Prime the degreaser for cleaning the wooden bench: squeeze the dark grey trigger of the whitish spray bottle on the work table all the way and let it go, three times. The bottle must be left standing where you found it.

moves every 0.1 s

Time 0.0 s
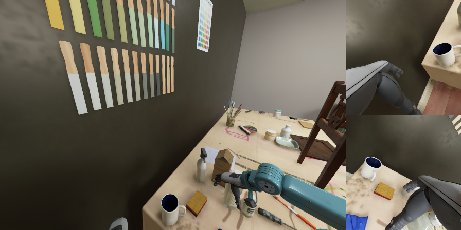C522 R561632337500600500449500586096t515488623i521606624m504606625e623582263 L465630293500600500551500414096t515512623i521394624m504394625e407568256

hold
R501495506499502502500t500506501i500494501m500494500
R503487515498504505500t500508501i500492501m500495500
R506478525496507508500t500513503i500491502m500494500
R507473533494509511500t500503500i500498500m500498500
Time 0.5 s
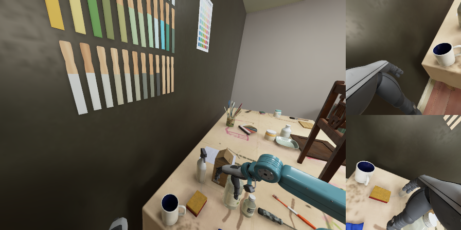C522 R562626344491600496456500590086t515498625i521597626m504600625e623581267 L465630293500600500551500414096t515512623i521394624m504394625e407568256

R508471539494510513500t500502500i500498500m500495500
R509473542494510513500t500508501i500494501
R509476544494511512500t501525500i499484501m500491500
R509479545494511512500t500501500i500499500m500499500
R509484546494511513500t500507500i500496500m500496500
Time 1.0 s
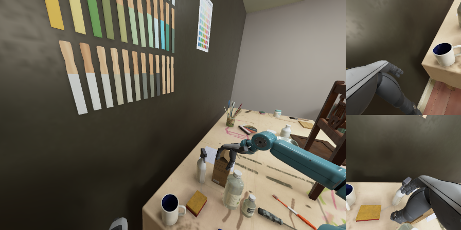C522 R565614364470595488472503596062t516513626i521586627m504593625e621575283 L465630293500600500551500414096t515512623i521394624m504394625e407568256

R509488547494510513500t499485499i501510499m500503500
R509493544495510511500i500506499m500502500e492466531
R508497539496509510500
R506501530497507508500
R506501523498505505500
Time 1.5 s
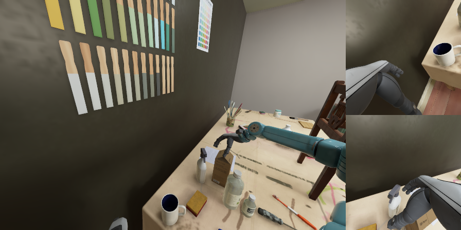C522 R568610386449585486487508599082t515498625i521595626m504596625e616557299 L465630293500600500551500414096t515512623i521394624m504394625e407568256

R505502515499504503500
R502501509499503502500
R500501504
hold
hold
R500500500
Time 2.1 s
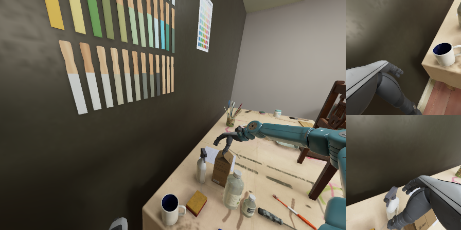C522 R569610390446583487490509599083t515498625i521596626m504596625e612549304 L465630293500600500551500414096t515512623i521394624m504394625e407568256

R501500500
R503499500
R505498499
R508497498501501500500
R510497497
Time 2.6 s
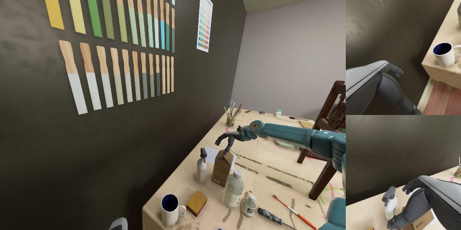C522 R571609389446584488490509599083t515498625i521596626m504596625e613551303 L465630293500600500551500414096t515512623i521394624m504394625e407568256

R510498497
R509499497500501500500
R505500498e503515494
R501502499499500501500e501518496 Le500501500
R497503500e499519498
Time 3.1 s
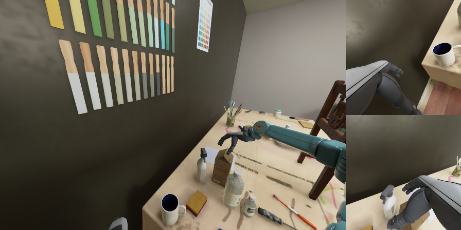C522 R575609388446583488492509599083t515498625i521596626m504596625e616558299 L465630293500600500551500414096t515512623i521394624m504394625e407568256

R492503502e496522502
R490504502e495520503
R489501503500499500500e494516505
R490500503
R493499503500499499500
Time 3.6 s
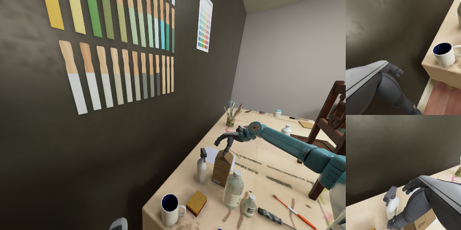C522 R570610389446583487490509599083t515498625i521596626m504596625e613567301 L465630293500600500551500414096t515512623i521394624m504394625e407569256

R496500502
hold
hold
hold
R498511511499502503500
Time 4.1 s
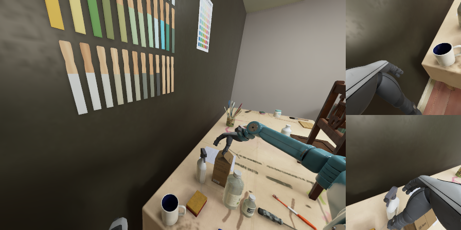C522 R569610390446583487490509599083t515498625i521596626m504596625e612568302 L465630293500600500551500414096t515512623i521394624m504394625e407569256

R494523521497504506500
R487532527496505509500
R484535527496506508500
R479538520497505506500
R476538513498503504500
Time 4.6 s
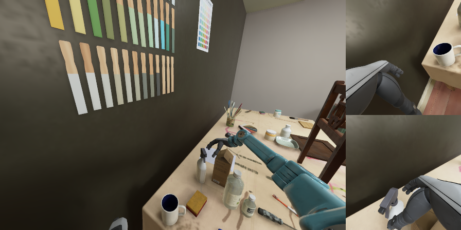C522 R561628402434574486496515599083t515498625i521596626m504596625e595583312 L465630293500600500551500414096t515512623i521394624m504394625e407569256

R477533507499502502500
R480525502
R486517498
R490512497
R495506499
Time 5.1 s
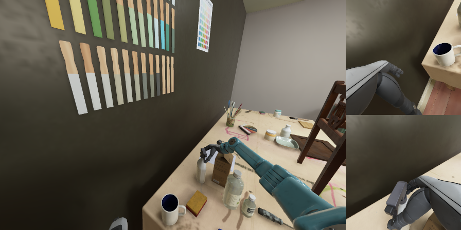C522 R553638403434574487498516599083t515498625i521596626m504596625e588588314 L465630293500600500551500414096t515512623i521394624m504394625e407569256

R497504499
hold
hold
hold
R501500500
R502501500
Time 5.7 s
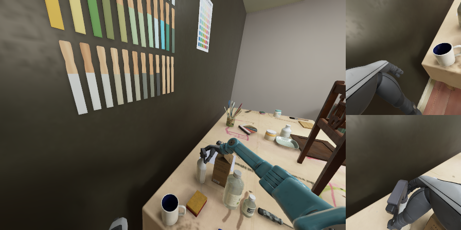C522 R552639402434574487498516599083t515498625i521596626m504596625e588589314 L465630293500600500551500414096t515512623i521394624m504394625e407569256

R502501500
hold
hold
Rt500514500i500488501m500484500
Rt500528500i500485501m500483500
Rt500531499i500487500m500485500
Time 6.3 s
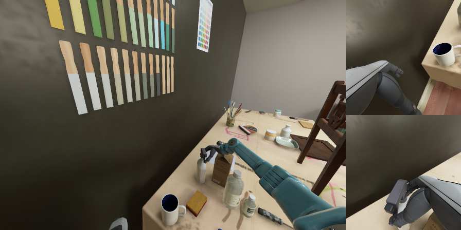C522 R552639402434574487498516599061t515509625i521586626m504584626e587589314 L465630293500600500551500414096t515512623i521394624m504394625e407569256

Rt501531497i500491499
Rt501532495i500489499m500491499
Rt501532494i500485498m500487498
Rt502532493i500481498m500484497
Rt503531492i500480498m500482496
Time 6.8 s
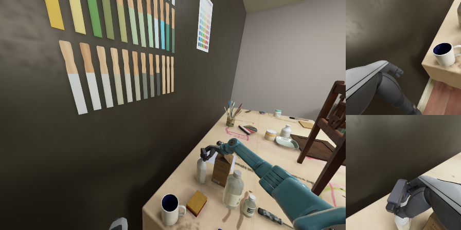C522 R552639402434574487498516599041t513526626i522583626m504580626e587589314 L465630293500600500551500414096t515512623i521394624m504394625e407569256

Rt504529493i500480497m501482495
Rt504526494i499481497m501481494
hold
hold
hold
